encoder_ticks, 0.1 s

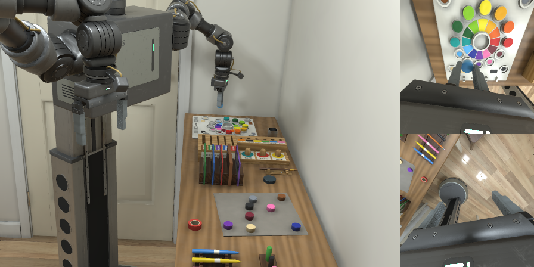R joints 147 54 -122 136 -78 33 167, 360 -348 406, 0 0 -100, 0 -100 0, 110. L joints 83 130 -116 94 -58 3 -102, -15 714 111, 0 -1 -100, 41 -91 1, 26. Torso joints 818. Base. Camera 1106 -1029 833, -53 75 -39, 80 59 5
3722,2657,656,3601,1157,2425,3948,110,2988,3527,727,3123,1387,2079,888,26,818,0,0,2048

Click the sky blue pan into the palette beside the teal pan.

3716,2658,654,3604,1160,2417,3950,110,3058,3501,636,3015,1418,2089,861,0,822,0,0,2048
